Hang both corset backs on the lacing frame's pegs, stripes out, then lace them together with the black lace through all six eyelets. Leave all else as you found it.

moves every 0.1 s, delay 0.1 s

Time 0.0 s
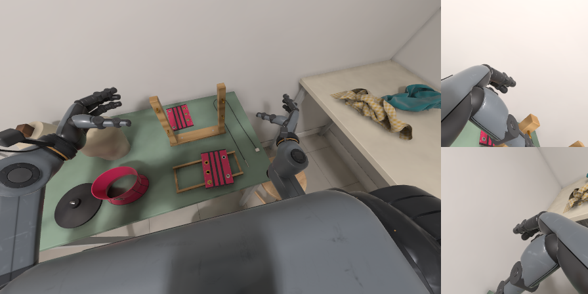C560 R550600350452521585584485552096t517487622i529606624m506607625r482607621e578610214 L435572322582520554554503416096t517513622i529394624m506393625r482393621e409605196 E487560

hold
R500498500 L500498500
R500495500e500495500 L500495500e500495500
R500489500e500488500 L500490500e501489500
R500484500e499483500 L500484500e501483499
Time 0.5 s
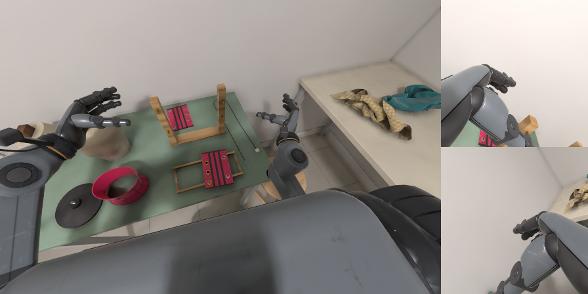C560 R550600350452521585584485552096t517487622i529606624m506607625r482607621e579610214 L435572322582520554554503416096t517513622i529394624m506393625r482393621e409605196 E487560

R500480500e500480500 L500480500e500480500
R500476500e501479501 L500475500e498478501
R500473500e502479501 L500473500e496477502
R500475500e501479501 L500476500e498478501
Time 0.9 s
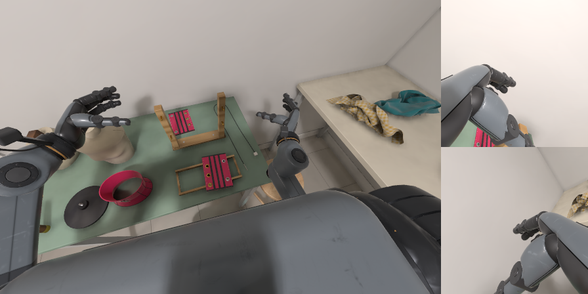C560 R550599350452521585584485552096t517487622i529606624m506607625r482607621e579610214 L435571322582520554554503416096t517513622i529394624m506393625r482393621e408605197 E487560

R500479500e500479500 L500479500e500479500
R500480500e500479500 L500480500e501479500
R500479500e500479500 L500479500e500479500
R500478500e500479500 L500478500e500479500
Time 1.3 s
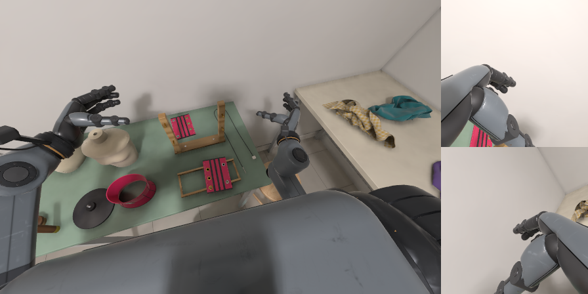C560 R550599350452521585584485552096t517487622i529606624m506607625r482607621e579610214 L435571322582520554554503416096t517513622i529394624m506393625r482393621e408605197 E487560

R500480500e499479500 L500479500e501479500
R500479500e499479500 L501479500e501479500
R501479500e500479500 L501479500e500479500
R500478500e500479500 L500479500e499479500
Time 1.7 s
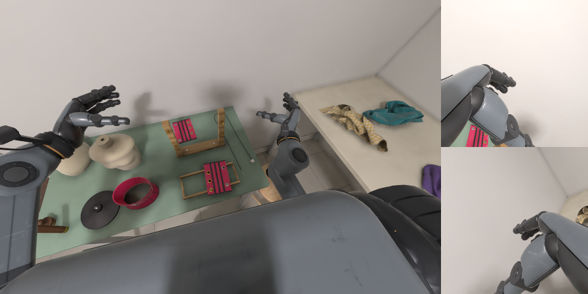C560 R550598350452521585584485552096t517487622i529606624m506607625r482607621e579610214 L436570322582520554554503416096t517513622i529394624m506393625r482393621e408605197 E487560

R500478500e500479500 L500479500e500479500
R500479500e500479500 L500479500e500479500
R500480500e500479500 L500480500e501479499
R500480500e500479500 L500479500e501479499
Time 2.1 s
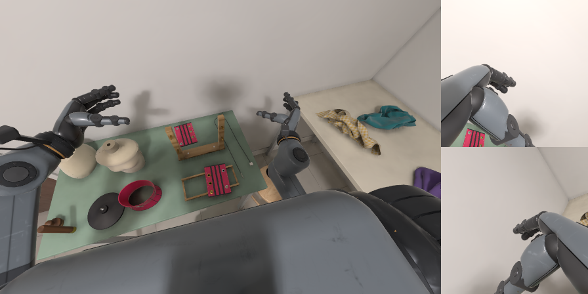C560 R550598350452521585584485552096t517487622i529606624m506607625r482607621e579610214 L435570322582520554554503416096t517513622i529394624m506393625r482393621e408605197 E487560

R500479500e500479500 L500479500e500479500
R500479500e500479500 L500479500e500479500
R500480500e500479500 L500480500e500479500
R500482500e499479499 L500482500e502480499
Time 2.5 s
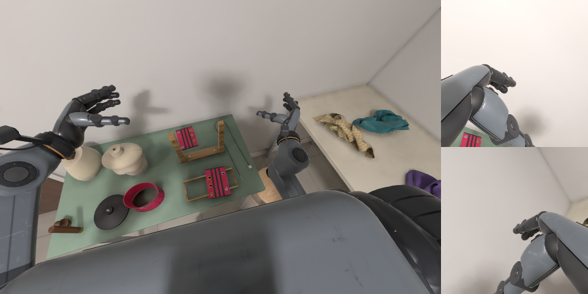C560 R550599350452521585584485552096t517487622i529606624m506607625r482607621e579610214 L435571322582520554554503416096t517513622i529394624m506393625r482393621e408605197 E487560

R500486500e498479498 L500486500e504481497
R500491500e498486498 L500491500e503487498
hold
hold
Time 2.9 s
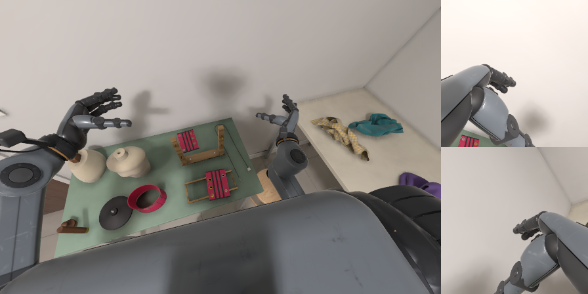C559 R550601350452521585584485552096t517487622i529606624m506607625r482607621e578610214 L435573322582520554554503416096t517513622i529394624m506393625r482393621e409605196 E487560

hold
R500499500
hold
E503499
E518494
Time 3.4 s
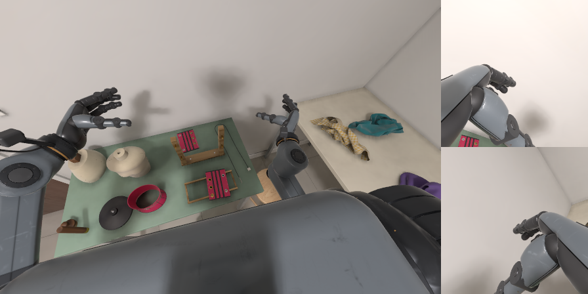C559 R550600350452521585584485551096t517487622i529606624m506607625r482607621e578610214 L436572322582520553554503416096t517513622i529394624m506393625r482393621e409605197 E487560

E540488
E554484
E547486
hold
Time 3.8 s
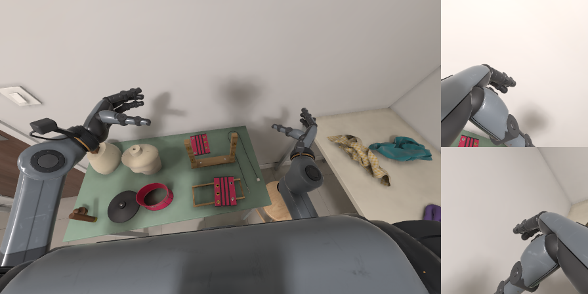C556 R570601338468521592592485535096t517487622i529606624m506607625r482607621e574611200 L453573332590520538538503408096t517513622i529394624m506393625r482393621e404606213 E497556

hold
hold
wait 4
Rt507504501i500503499m500501500
Rt537526501i501512494m500509498r500504499
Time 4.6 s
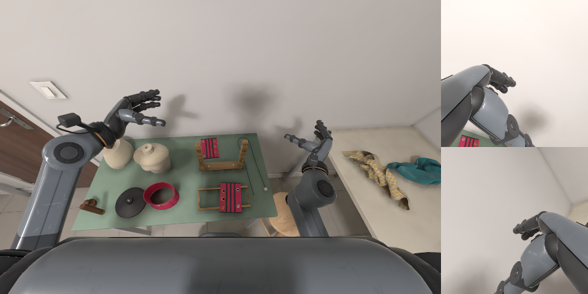C556 R575601335472521594594485531096t517487622i529606623m506607625r482607621e572611197 L457574334592520534534503406096t517513622i529394624m506393625r482393621e403606217 E500556

Rt558556488i503527483m500525493r499513495
Rt551581468i504532476m500533487r497527485
Rt512588454i503524481m500530484r497530480
Rt484565462i501512489m500521484
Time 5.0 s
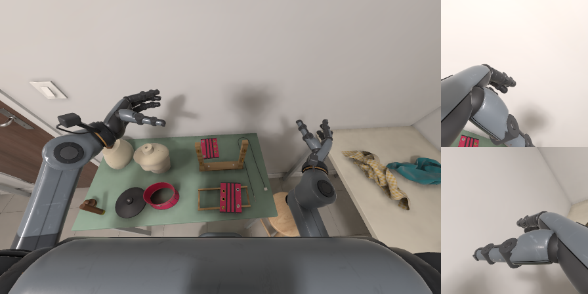C556 R575601335472521594594485531065t582552604i532632608m506636616r480627612e572611196 L457574334592520534534503406096t517513622i529394624m506393625r482393621e403606217 E500556

Rt482532482i501505494m500509492r499509492
Rt491508497m500501499r500503497
Rt495496507i499495504m500469518r501490509
Rt489489514i499487510m500416513r506442521
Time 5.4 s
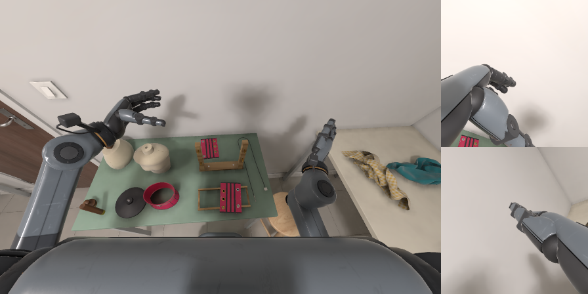C556 R575601335472521594594485531028t565598577i533638603m506648606r478641600e572611197 L457574334592520534534503406096t517513622i529394624m506393625r482393621e403606217 E500556

Rt480484516i498478515m500397471r509403494
Rt477483512m500426443r507412453
Rt482491504i499491504m500473449r503454440
Rt491495501i500498500m500497478
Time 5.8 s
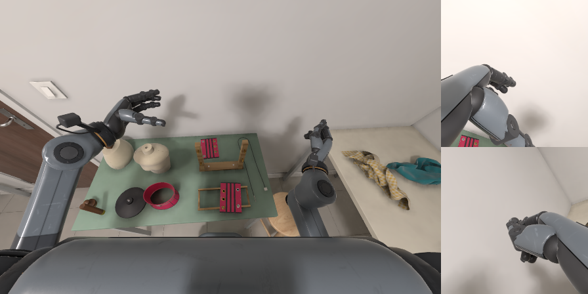C556 R575601335472521594594485531000t542582594i530612621m506540578r487539583e572611196 L457574334592520534534503406096t517513622i529394624m506393625r482393621e403606217 E500556

Rt497497502i500499500m500500493
Rt498497502i500501499r500501496
R493500503499498498500
R481499509497496495500t499499499i500503498
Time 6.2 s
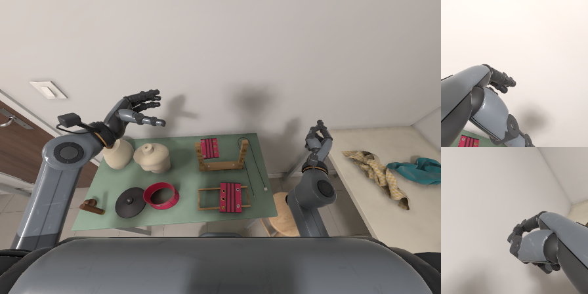C556 R575601335472521594594485532000t536578595i529607623m506540565r487537560e572611197 L457574334592520534534503406096t517513622i529394624m506393625r482393621e403606217 E500556

R467498515495493491500i500503498e517508521
R457498520493490488500t500500499i500503498e522510531
R452498522492489487500i500504497e520512539
R450497523491488487500i500504497e516512545
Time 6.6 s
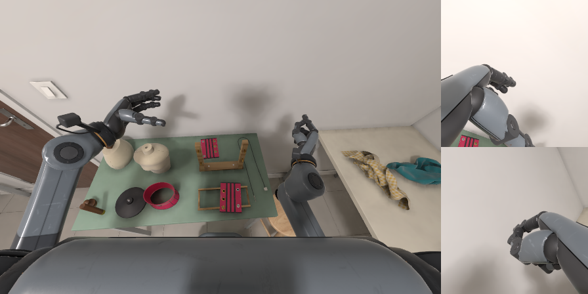C556 R559601342465532588586475543000t535577595i529606623m506540565r487538559e580616210 L457573334592520534534503406096t517513622i529394624m506393625r482393621e403606218 E500556

R451498522491488487500i500504497e512511549
R452500521492488486500i500504497e507509550
R455506518492488486500i500504497e504506545
R461514515492488487500i500504497e504502537
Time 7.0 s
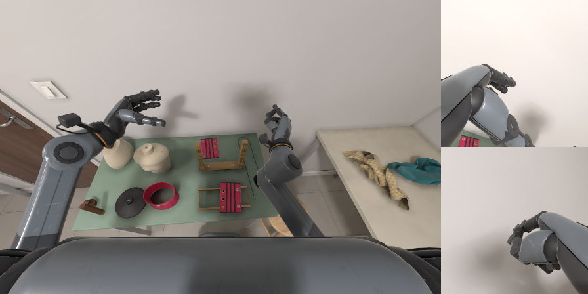C556 R538602351460550577571465561000t535577595i529606623m506540565r487538559e583620230 L457574334592520534534503406096t517513622i529394624m506393625r482393621e403606217 E500556

R466522512492488487500i500504497e505500531
R470526511492489487500i500504497e504499528
R470527510492489487500i500504497e502498528
R470527510492488487500i500504497
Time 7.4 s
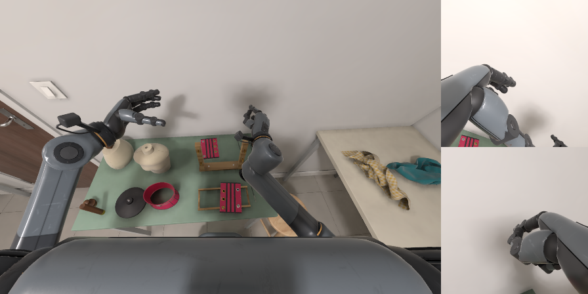C556 R523612356460566563553460575000t535577595i529606623m506540565r487538559e584620243 L457573334592520534534503406096t517513622i529394624m506393625r482393621e403606217 E500556

R469528510492488487500i500504497
R469528510492489487500i500504497
R470529509492489487500i500503497
R471530509492488487500e494495530
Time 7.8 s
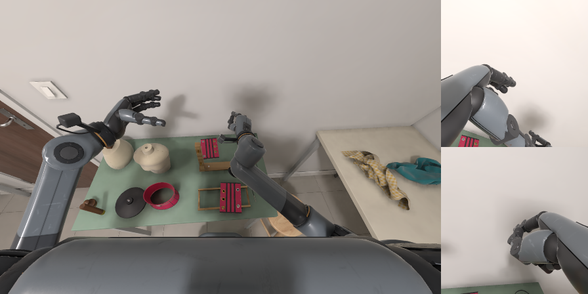C556 R510625360465581548531462587000t535577595i529607623m506540565r487538559e581619255 L457574334592520534534503406096t517513622i529394624m506393625r482393621e403606217 E500556

R477532506493489488500i500498500e495494525
R485534503494491490500i500502499e496496516
R489536500494492491500e497497510
R492537498495493492500e497498509
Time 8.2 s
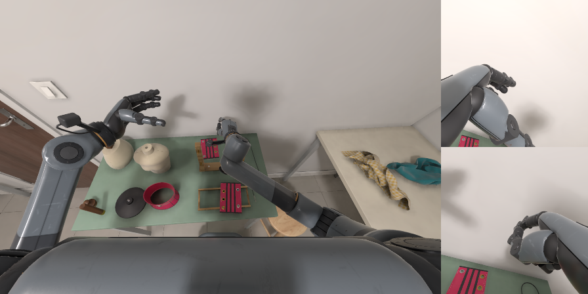C556 R502640361474590535511467594000t535577594i529609621m506540565r487538559e579617263 L457574334592520534534503406096t517513622i529394624m506393625r482393621e404606217 E500556

R492537498495493492500
R493538498495493492500
R492537499495492492500
R492537498495493492500
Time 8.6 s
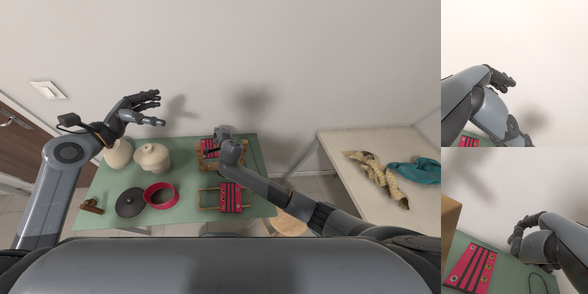C556 R499656360482595525497474596000t535577594i530610621m506540565r487538559e577616267 L457573334592520534534503406096t517513622i529394624m506393625r482393621e403606217 E500556

R492537498495493491500
R493537498495493491500e489497512
R493534499496493493500e490496512
R494529499496494494500
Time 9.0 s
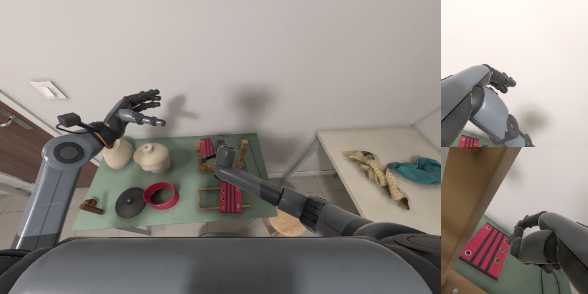C556 R496673360493598517484482597000t535577594i530610621m506540565r487538559e572615272 L457573334592520534534503406096t517513622i529394624m506393625r482393621e403606218 E500556

R496519499497496496500
R499508499
hold
hold
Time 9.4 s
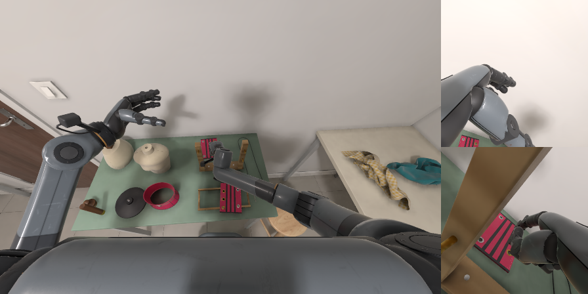C556 R495680359497599513479486597000t535577594i530610621m506540565r487538559e569615273 L457574334592520534534503406096t517513622i529394624m506393625r482393621e404606217 E500556

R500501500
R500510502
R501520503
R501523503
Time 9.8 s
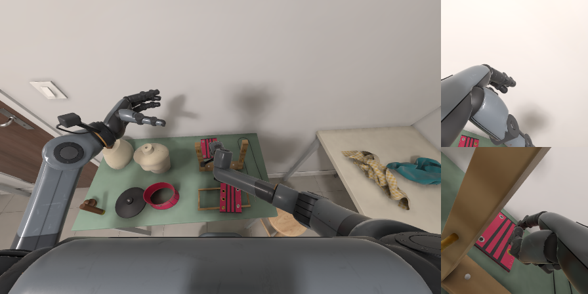C556 R495683360497599513479486597000t535577594i530610621m506540565r487538559e567615273 L457574334592520534534503406096t517513622i529394624m506393625r482393621e403606217 E500556

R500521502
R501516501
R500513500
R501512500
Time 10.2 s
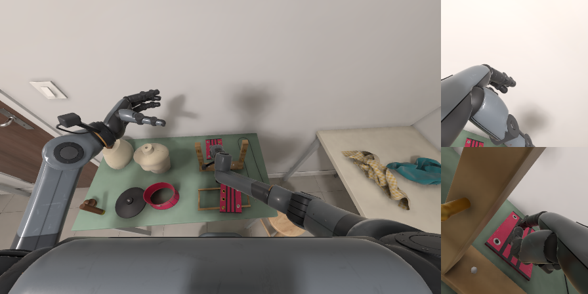C556 R495691360497599513479486597000t535577594i530610621m506540565r487538559e563616273 L457574334592520534534503406096t517513622i529394624m506393625r482393621e403606217 E500556

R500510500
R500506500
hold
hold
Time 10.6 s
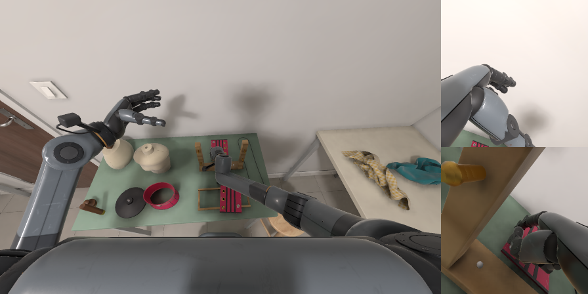C556 R495694361497599514479486597000t535577594i530610621m506540565r487538559e562616273 L457574334592520534534503406096t517513622i529394624m506393625r482393621e403606217 E500556

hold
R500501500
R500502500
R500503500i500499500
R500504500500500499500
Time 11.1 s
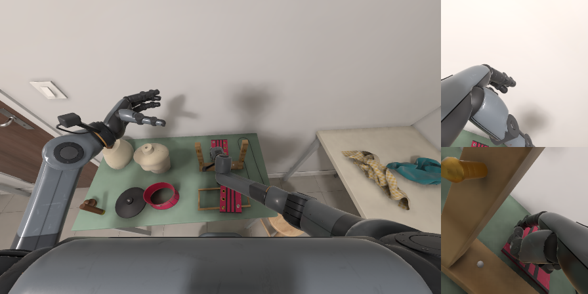C556 R495695361497599514479486597000t535577594i530611620m506540565r487538559e561616273 L457574334592520534534503406096t517513622i529394624m506393625r482393621e403606218 E500556

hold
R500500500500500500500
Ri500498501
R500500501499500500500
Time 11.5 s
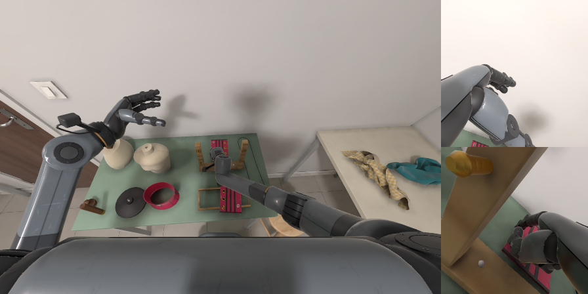C556 R495695361497599515479485597000t535577594i530611620m506540565r487538559e561616273 L457574334592520534534503406096t517513622i529394624m506393625r482393621e403606218 E500556

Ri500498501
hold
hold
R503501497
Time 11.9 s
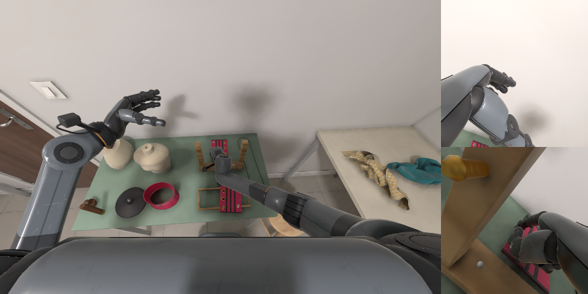C556 R495695361497599514479485597000t535577594i530610620m506540565r487538559e561616273 L457573334592520534534503406096t517513622i529394624m506393625r482393621e403606218 E500556

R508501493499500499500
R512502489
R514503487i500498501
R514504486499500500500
